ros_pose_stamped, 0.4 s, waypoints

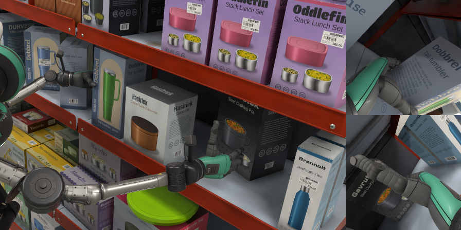R 742 -32 1262, 23 97 -3, 97 -23 -5, 76, tips 123 19 41, 23 111 122, 4 108 126, -12 104 122, -29 103 103. L 359 418 1284, 79 -61 -1, -61 -79 0, 96, tips 14 19 120, 20 -108 122, 4 -106 126, -13 -107 121, -28 -101 104. Camera 481 -1069 1832, 9 91 -41, 99 -6 10
right_pose: {position: {x: 0.7420, y: -0.0319, z: 1.2624}, orientation: {x: -0.573, y: -0.432, z: -0.533, w: 0.447}}
right_gripper: {position: 0.0756}
right_thumb: {thumb_x: 0.1233, thumb_y: 0.0191, thumb_z: 0.0411}
right_index: {index_x: 0.0230, index_y: 0.1110, index_z: 0.1221}
right_middle: {middle_x: 0.0042, middle_y: 0.1082, middle_z: 0.1260}
right_ring: {ring_x: -0.0118, ring_y: 0.1040, ring_z: 0.1223}
right_little: {little_x: -0.0290, little_y: 0.1030, little_z: 0.1028}
left_pose: {position: {x: 0.3587, y: 0.4181, z: 1.2838}, orientation: {x: 0.671, y: -0.229, z: 0.667, w: 0.228}}
left_gripper: {position: 0.0960}
left_thumb: {thumb_x: 0.0143, thumb_y: 0.0191, thumb_z: 0.1195}
left_index: {index_x: 0.0204, index_y: -0.1085, index_z: 0.1224}
left_middle: {middle_x: 0.0036, middle_y: -0.1058, middle_z: 0.1264}
left_ring: {ring_x: -0.0127, ring_y: -0.1069, ring_z: 0.1214}
left_little: {little_x: -0.0275, little_y: -0.1015, little_z: 0.1038}

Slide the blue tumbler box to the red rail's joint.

right_pose: {position: {x: 0.7426, y: -0.0316, z: 1.2629}, orientation: {x: -0.573, y: -0.434, z: -0.532, w: 0.447}}
right_gripper: {position: 0.0751}
right_thumb: {thumb_x: 0.1238, thumb_y: 0.0190, thumb_z: 0.0413}
right_index: {index_x: 0.0232, index_y: 0.1107, index_z: 0.1216}
right_middle: {middle_x: 0.0042, middle_y: 0.1081, middle_z: 0.1260}
right_ring: {ring_x: -0.0117, ring_y: 0.1039, ring_z: 0.1224}
right_little: {little_x: -0.0279, little_y: 0.1041, little_z: 0.1022}
left_pose: {position: {x: 0.3491, y: 0.4113, z: 1.2750}, orientation: {x: 0.667, y: -0.238, z: 0.663, w: 0.243}}
left_thumb: {thumb_x: 0.0141, thumb_y: 0.0022, thumb_z: 0.1237}
left_index: {index_x: 0.0203, index_y: -0.0877, index_z: 0.1265}
left_middle: {middle_x: 0.0052, middle_y: -0.0862, middle_z: 0.1278}
left_ring: {ring_x: -0.0126, ring_y: -0.0981, ring_z: 0.1242}
